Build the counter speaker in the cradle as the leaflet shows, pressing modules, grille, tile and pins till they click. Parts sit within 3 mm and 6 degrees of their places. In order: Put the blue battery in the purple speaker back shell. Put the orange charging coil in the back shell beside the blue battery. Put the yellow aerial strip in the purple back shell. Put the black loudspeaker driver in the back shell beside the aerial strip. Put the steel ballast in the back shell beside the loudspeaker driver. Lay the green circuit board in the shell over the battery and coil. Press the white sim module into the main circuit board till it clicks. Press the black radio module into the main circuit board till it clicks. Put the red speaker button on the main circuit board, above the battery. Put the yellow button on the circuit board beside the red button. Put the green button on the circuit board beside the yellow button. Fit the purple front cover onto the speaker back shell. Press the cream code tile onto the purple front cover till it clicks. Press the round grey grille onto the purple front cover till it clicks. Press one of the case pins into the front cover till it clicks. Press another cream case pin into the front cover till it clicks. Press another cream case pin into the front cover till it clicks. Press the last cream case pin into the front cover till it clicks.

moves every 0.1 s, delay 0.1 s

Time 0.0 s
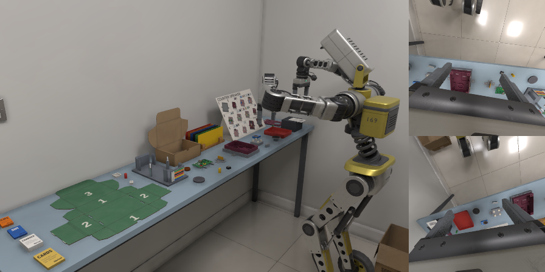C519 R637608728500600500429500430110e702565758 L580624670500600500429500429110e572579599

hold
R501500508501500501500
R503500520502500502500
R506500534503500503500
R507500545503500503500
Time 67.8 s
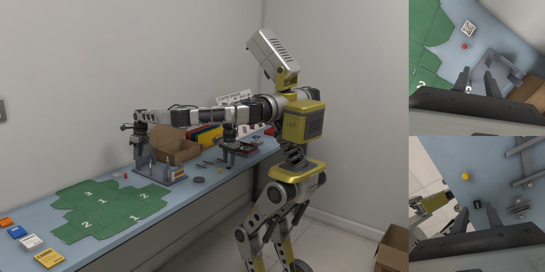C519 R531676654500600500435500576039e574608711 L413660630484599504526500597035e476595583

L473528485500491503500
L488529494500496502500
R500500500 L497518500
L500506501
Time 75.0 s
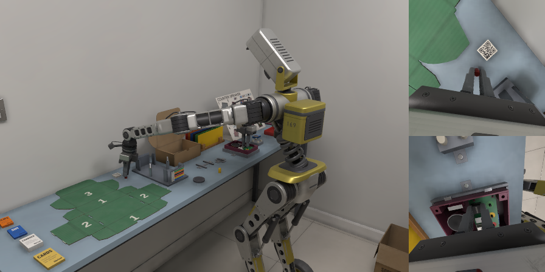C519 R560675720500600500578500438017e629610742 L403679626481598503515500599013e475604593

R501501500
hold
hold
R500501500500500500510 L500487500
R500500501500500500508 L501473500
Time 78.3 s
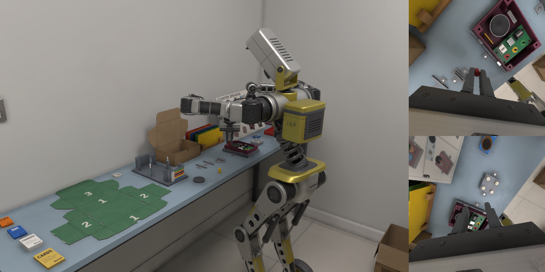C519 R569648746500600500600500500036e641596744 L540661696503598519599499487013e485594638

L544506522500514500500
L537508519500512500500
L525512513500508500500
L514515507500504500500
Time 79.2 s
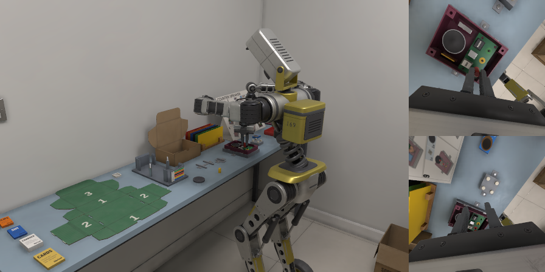C519 R569648746500600500600500500036e641596744 L557667705506598518595500469013e498599652

L500505498501500500500
L500506498
L499506499
L500507500
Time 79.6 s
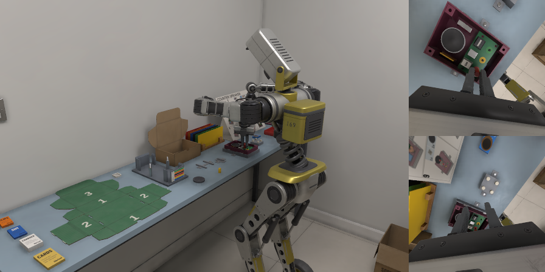C519 R569648746500600500600500500036e641596744 L557670704506598519595500469013e497600652

L500508500
L500508500
L500507500
hold
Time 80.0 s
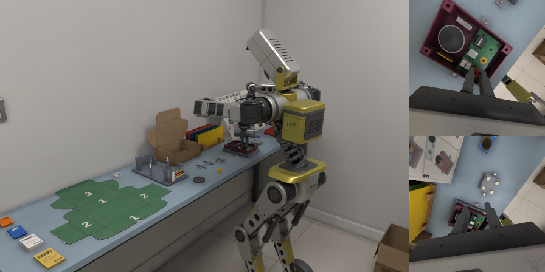C519 R569648746500600500600500500036e641596744 L557673704506598519595500469013e498602652

hold
L500501500500500500510
hold
L500500500
L500497500
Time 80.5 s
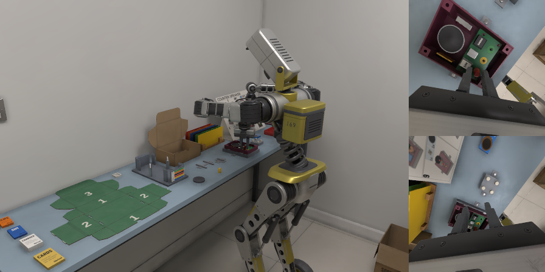C519 R569648746500600500600500500036e641596744 L557673704506598519595500469023e498602652

L500488500
L499477498
L495470492498499500500
L489470483496498501506
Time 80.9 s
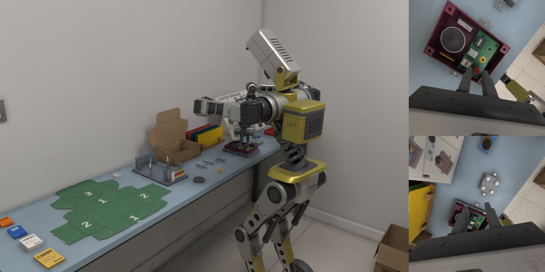C519 R569648746500600500600500500036e641596744 L556664703506598518595500469023e496597651

L480480470495495502500
L474493459493493502511
L471500454491491502500
L470502454491490502513e478494469
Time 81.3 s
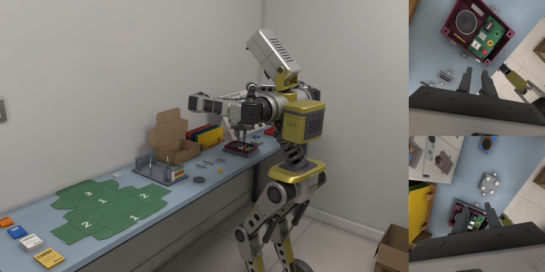C519 R569648746500600500600500500036e641596744 L546659687502600509598500478034e487593641

Re500500500 L470502453491489501500e479493465
R500500500 L470502452491489501500
L471502453491489501500
L471502453491489501500
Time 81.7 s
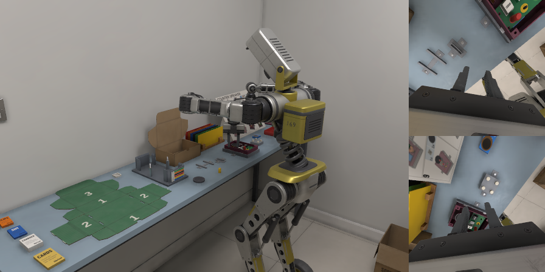C519 R569648746500600500600500500036e641596744 L535660668500600498600499493036e478591623

L471502453491490500500
L472503454491492500500
L476512460492493500500
L481521468493495500500
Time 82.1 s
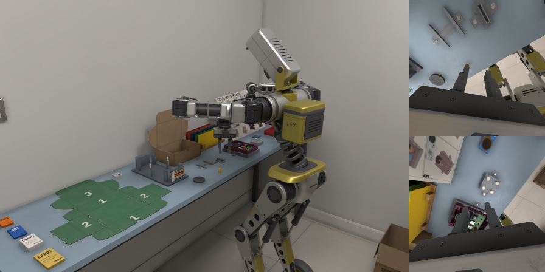C519 R569648746500600500600500500036e641596744 L523661648502599486600499507036e474592603

L489527481
L495526493498499500500e500509498
L499516499e500504504
L500505501
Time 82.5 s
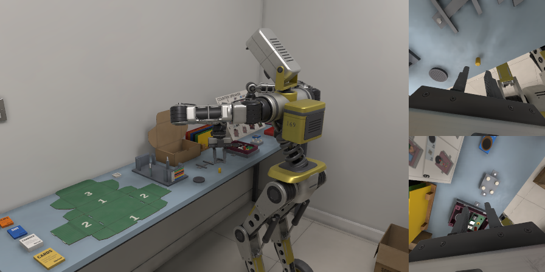C519 R569648746500600500600500500036e641596744 L519672641503598480599499511036e474596599

hold
hold
L500504501
L501508502501500501500
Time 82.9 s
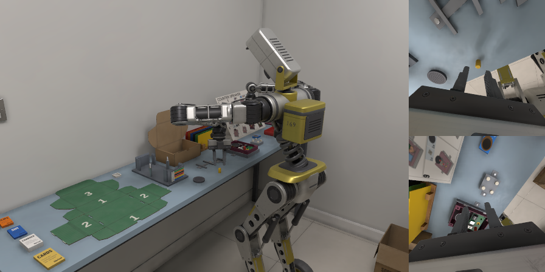C519 R569648746500600500600500500036e641596744 L519673642503598480599500511036e474596600

L501512502
L501513501
L500511500
L500508500
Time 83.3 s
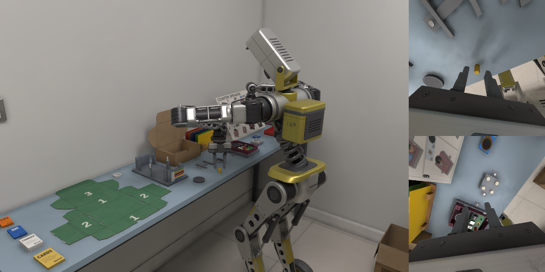C519 R569648746500600500600500500036e641596744 L519679642502598481599500511036e474599601

hold
hold
L500500500500500500464
hold
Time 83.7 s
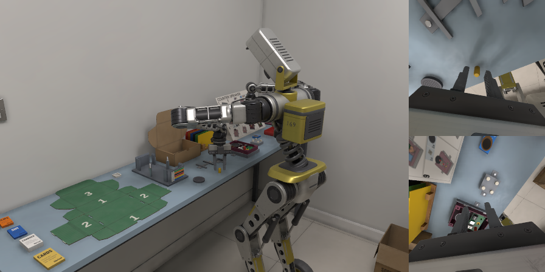C519 R569648746500600500600500500036e641596744 L519679642502598481599500511016e474599601

hold
hold
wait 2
L500484500
L501468502
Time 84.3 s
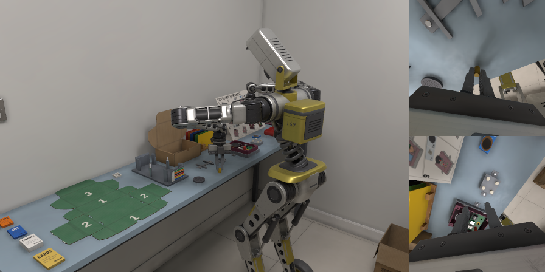C519 R569648746500600500600500500036e641596744 L519679642502598481599500511013e474598601

L506463508
L512466514e500483519
L514470517e503483525
L513474516
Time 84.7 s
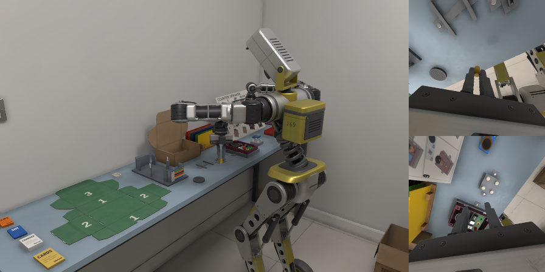C519 R569648746500600500600500500036e641596744 L523663646502598481599500511013e474591607

L508485510
hold
hold
hold
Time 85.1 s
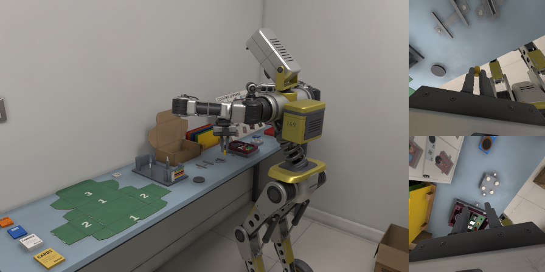C519 R569648746500600500600500500036e641596744 L525658650502598481599500511013e475589610

hold
B499500499
L501500500 B496500493
B491500482
B485500470
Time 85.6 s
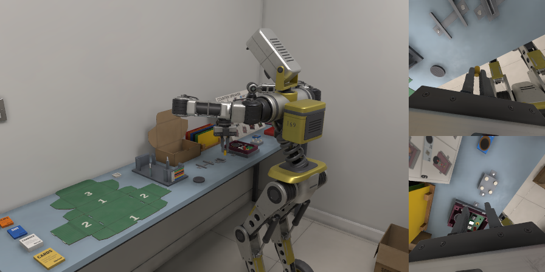C519 R573648745500600500600500497036e645596741 L527658650502598481600500508013e476589612

B478501458
R501500500 L500500500 B472502447
R502499500 L500500500 B468502438
B465502432
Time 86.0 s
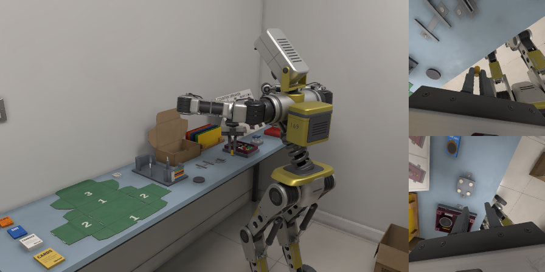C519 R598648738500600500598500482036e669596724 L539658652499598481600500493013e482589622

B462502427
R500500499 B461503424
L501500500500501500500 B461503424
L500500500 B462503427
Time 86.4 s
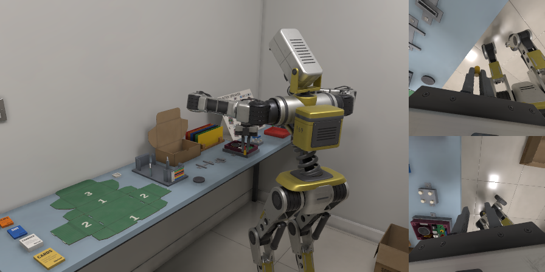C519 R634648721500600500592500460036e699596691 L556658651494598482595500470013e494589634

R500500500500501499500 L500500500500500500500 B465502431
B468502437
R499500501500500500500 B472501446
L499500500 B477501456
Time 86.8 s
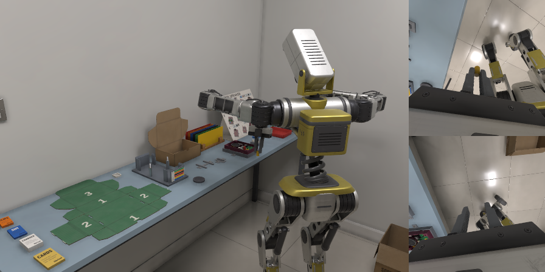C519 R660648701500600500582500443036e718596659 L570658647490598483588500452013e506589643

B483501467
R499501501 B490501479
B497500491
R499500501 L499500501 B506500493
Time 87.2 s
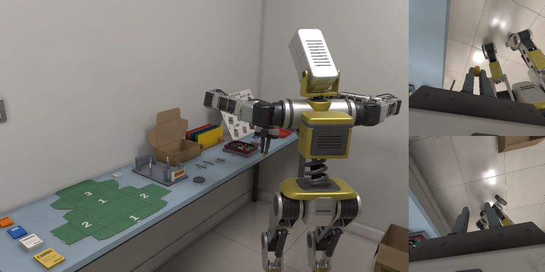C519 R668648693500600500578500437036e723596647 L575658645489598484584500446013e510589645

R499500501 B517499484
B529499471
B540498460
R501501501 L501501501 B549498450
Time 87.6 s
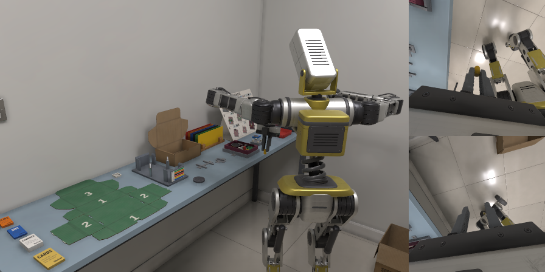C519 R679648702500600500571500430036e728596650 L581658663488598485579500438013e516589664

R501501500 B557497443
B562497438
B564496435
R501500500 B564496434
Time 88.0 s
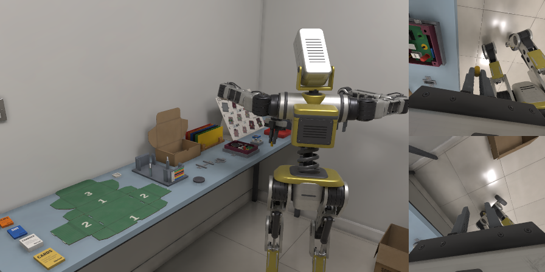C519 R703648715500600500557500418036e741596654 L600658695485598487566500425013e535589708

B563496436
B559497441
B552497447
B543498455
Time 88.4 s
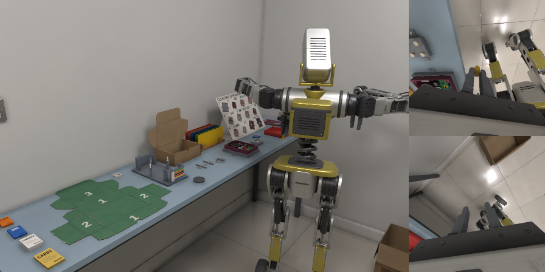C519 R724648722500600500543500410036e754596656 L619658719483598490553500415013e561589746

B534499465
R499499500 B523499477
B511500489
R498499500 L499499499 B502500500
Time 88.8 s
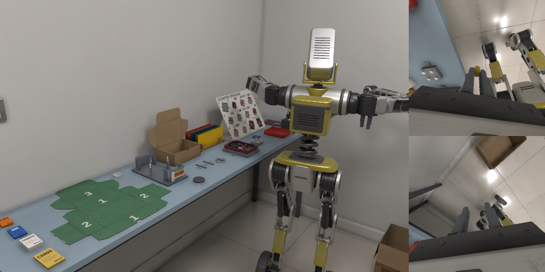C519 R735648724500600500536500407036e760596656 L630658729482598491546500411013e575589761

B500500510
B502500519
B505500527
B507500535
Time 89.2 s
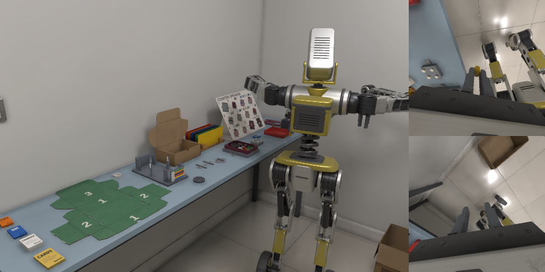C519 R730648731500600500542500409036e760596664 L625658729483598490552500415013e569589758

L499500500500499500500 B508500542
R500500501500499500500 B509501550
B510501556
R499500501 B511501562
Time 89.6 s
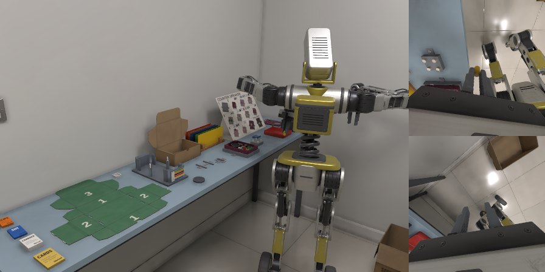C519 R720648747500600500555500416036e758596686 L616658731485598488564500423013e555589751

B511500568
B512501573
B513501576
B514501578
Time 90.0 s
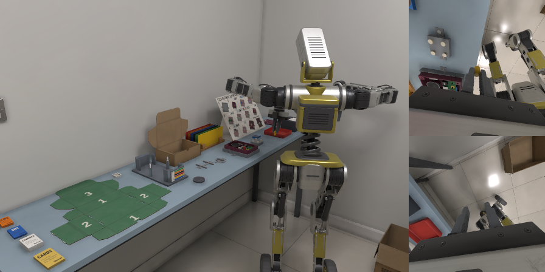C519 R699648768500600500571500430036e749596717 L601658730488598485579500438013e537589737

B514501581
B513501582
R499500500 B513501582
B514501581
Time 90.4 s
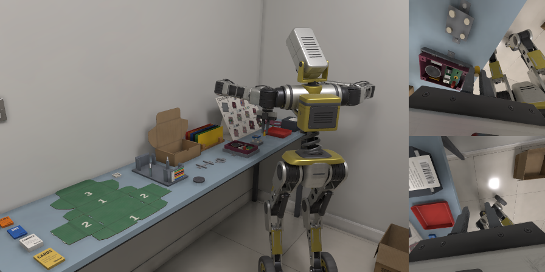C519 R670648786500600500587500450036e731596749 L585658725492598482591500460013e521589716

B514501579
B513501577
B512501574
B511501569
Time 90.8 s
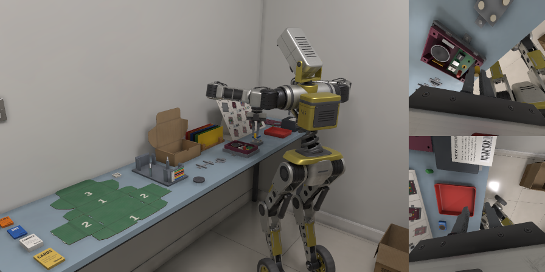C519 R639648797500600500596500472036e707596774 L571658717496598481598500482013e511589693

B511501564
R501500500 B510500558
B509500551
B507500544
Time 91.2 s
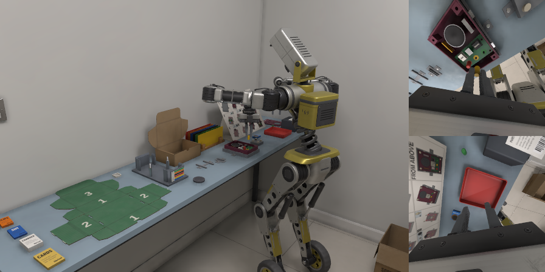C519 R615648800500600500599500489036e686596790 L562658709500598481600500500013e507589675

B506500537
B505500529
R501500500 B504500521
B502500512
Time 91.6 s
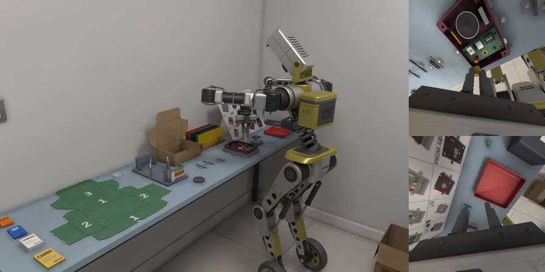C519 R602648799500600500600500498036e674596796 L557658704502598481600500509013e506589665

R501500500 L501500501
hold
L500500500
R500500500
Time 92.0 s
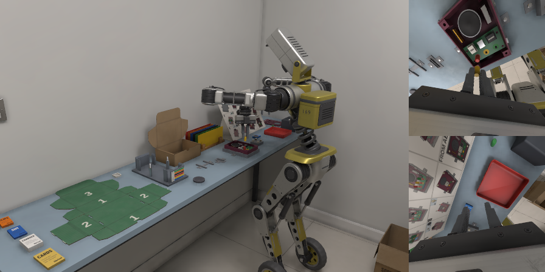C519 R601648799500600500600500499036e673596796 L557658704502598481599500510013e506589665

hold
hold
R508504514500494500500 L506503508500503500500
R517509529500487500500 L512507515500506500500
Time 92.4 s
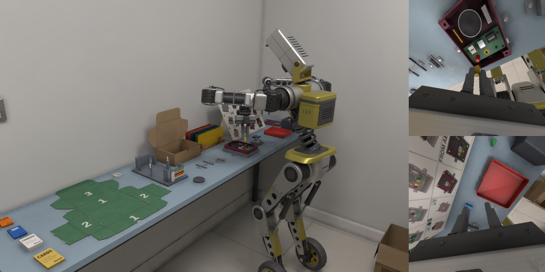C519 R602648801500600500600500503036e674596796 L558658705501598481600500508013e507590666

R525514541500479500500 L512511515500506500500
R528516547500473500500 L508515510
R529516549500470500500 L503519505501501499500
R529517548500471500500 L501519502
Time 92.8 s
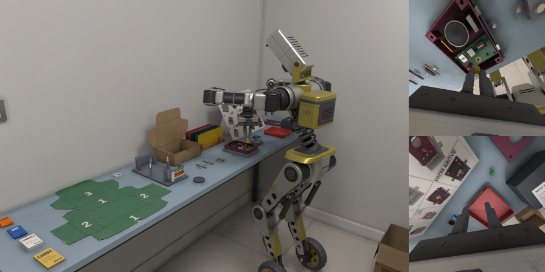C519 R614655821500600499592500538036e681598795 L562665710501598481600500503013e509593674

R524524539501478500500 L500512500
R517532527501486500500 L500504500
R508536515500493500500
R502533505500497500500
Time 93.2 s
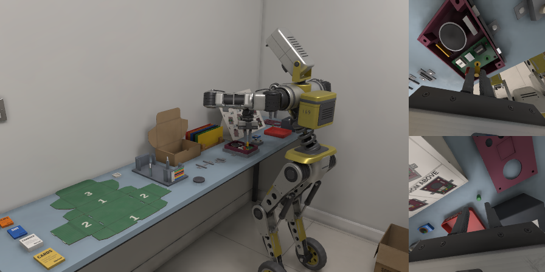C519 R622668834500600499581500559036e681602795 L562668710501598481600500503013e509595674

R500520501
R500507500
hold
hold
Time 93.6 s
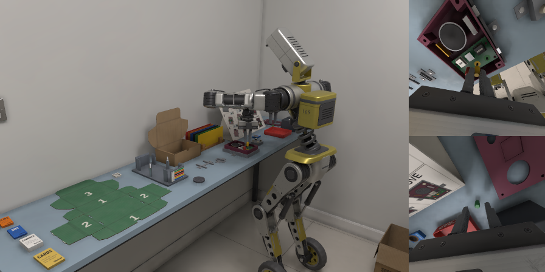C519 R622673834500600500580500559036e680604794 L562668710501598481600500503013e509595674

R501503498 L500502500
R501507497 L500504500499501501500
R501512498 L500505500
R501514499 L500505500
